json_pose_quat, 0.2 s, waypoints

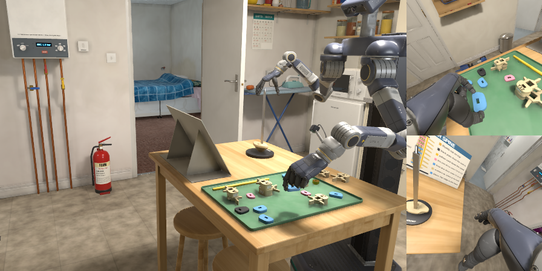R 351 -421 1039, 0 0 -100, 100 0 0, 96, tips 15 -12 123, 21 106 124, 4 106 125, -13 107 122, -28 104 102. L 464 462 836, 14 -33 -93, -93 -37 -1, 28, tips 15 -16 124, 15 -75 125, 6 -43 64, -10 -41 57, -22 -41 52. Base. Camera 822 1497 1275, -5 -97 -25, -100 5 1
{"right": {"position": [0.351, -0.421, 1.039], "rotation": [0.001, -0.707, -0.707, 0.001], "gripper": 0.096, "thumb": [0.015, -0.012, 0.123], "index": [0.021, 0.106, 0.124], "middle": [0.004, 0.106, 0.125], "ring": [-0.013, 0.107, 0.122], "little": [-0.028, 0.104, 0.102]}, "left": {"position": [0.464, 0.462, 0.836], "rotation": [0.098, 0.813, -0.553, 0.152], "gripper": 0.028, "thumb": [0.015, -0.016, 0.124], "index": [0.015, -0.075, 0.125], "middle": [0.006, -0.043, 0.064], "ring": [-0.010, -0.041, 0.057], "little": [-0.022, -0.041, 0.052]}, "base": [0.000, 0.000, 0.000]}

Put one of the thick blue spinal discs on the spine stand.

{"right": {"position": [0.352, -0.421, 1.039]}, "left": {"position": [0.465, 0.414, 0.873], "rotation": [0.108, 0.785, -0.592, 0.147], "gripper": 0.013, "thumb": [0.015, -0.029, 0.123], "index": [0.016, -0.063, 0.123], "middle": [0.006, -0.044, 0.064], "ring": [-0.010, -0.042, 0.057], "little": [-0.021, -0.041, 0.052]}}
